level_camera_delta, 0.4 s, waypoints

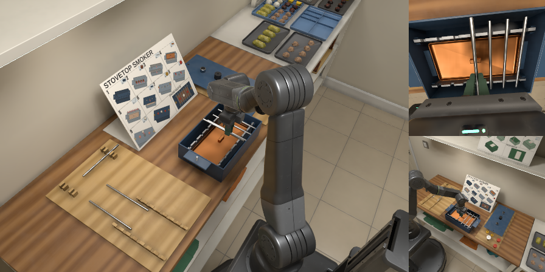R 157 928 844, 1 100 0, 56 0 83, 7. Base. Camera 1036, 5 75 66, 100 -7 0

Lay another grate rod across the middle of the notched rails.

R499513501501500501493 B500500500
